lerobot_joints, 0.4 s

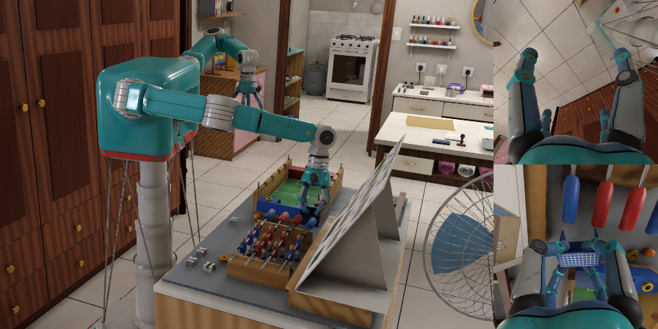R joints 85 40 -93 47 95 -82 -107, 608 -336 78, -3 -20 -98, -66 74 -13, 29, tips 0 -21 121, 21 0 121, 0 21 121, -25 0 122. L joints 84 106 -77 142 -74 81 -36, 271 361 186, -1 0 -100, 0 -100 0, 126, tips 0 73 123, 73 0 123, 0 -73 123, -73 0 123. Torso joints 492. Base. Camera 649 -1681 675, -16 93 -33, 98 19 4
{"right_j1.pos": 85.4, "right_j2.pos": 39.8, "right_j3.pos": -92.6, "right_j4.pos": 47.3, "right_j5.pos": 95.4, "right_j6.pos": -82.3, "right_j7.pos": -107.5, "right_grip.pos": 23, "right_thumb_x.pos": 0.0, "right_thumb_y.pos": -21.5, "right_thumb_z.pos": 121.1, "right_index_x.pos": 20.6, "right_index_y.pos": 0.0, "right_index_z.pos": 121.1, "right_middle_x.pos": 0.0, "right_middle_y.pos": 21.3, "right_middle_z.pos": 121.0, "right_ring_x.pos": -25.0, "right_ring_y.pos": 0.0, "right_ring_z.pos": 122.5, "left_j1.pos": 84.2, "left_j2.pos": 105.7, "left_j3.pos": -76.9, "left_j4.pos": 142.4, "left_j5.pos": -74.4, "left_j6.pos": 80.6, "left_j7.pos": -36.3, "left_grip.pos": 100, "left_thumb_x.pos": 0.0, "left_thumb_y.pos": 72.7, "left_thumb_z.pos": 123.1, "left_index_x.pos": 72.8, "left_index_y.pos": 0.0, "left_index_z.pos": 123.1, "left_middle_x.pos": 0.0, "left_middle_y.pos": -72.8, "left_middle_z.pos": 123.1, "left_ring_x.pos": -72.8, "left_ring_y.pos": 0.0, "left_ring_z.pos": 123.1, "t1.pos": 492.4, "forward.pos": 0.0, "left.pos": 0.0, "turn_left.pos": 0.0}

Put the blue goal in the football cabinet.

{"right_j1.pos": 85.9, "right_j2.pos": 40.1, "right_j3.pos": -92.4, "right_j4.pos": 47.8, "right_j5.pos": 95.4, "right_j6.pos": -82.9, "right_j7.pos": -107.3, "right_grip.pos": 22, "right_thumb_x.pos": 0.0, "right_thumb_y.pos": -21.8, "right_thumb_z.pos": 122.1, "right_index_x.pos": 22.3, "right_index_y.pos": 0.0, "right_index_z.pos": 121.7, "right_middle_x.pos": -1.0, "right_middle_y.pos": 19.7, "right_middle_z.pos": 120.0, "right_ring_x.pos": -19.4, "right_ring_y.pos": 0.0, "right_ring_z.pos": 120.5, "left_j1.pos": 84.2, "left_j2.pos": 105.8, "left_j3.pos": -76.9, "left_j4.pos": 142.4, "left_j5.pos": -74.4, "left_j6.pos": 80.6, "left_j7.pos": -36.3, "left_grip.pos": 100, "left_thumb_x.pos": 0.0, "left_thumb_y.pos": 72.7, "left_thumb_z.pos": 123.1, "left_index_x.pos": 72.8, "left_index_y.pos": 0.0, "left_index_z.pos": 123.1, "left_middle_x.pos": 0.0, "left_middle_y.pos": -72.8, "left_middle_z.pos": 123.1, "left_ring_x.pos": -72.8, "left_ring_y.pos": 0.0, "left_ring_z.pos": 123.1, "t1.pos": 492.4, "forward.pos": 0.0, "left.pos": 0.0, "turn_left.pos": 0.0}
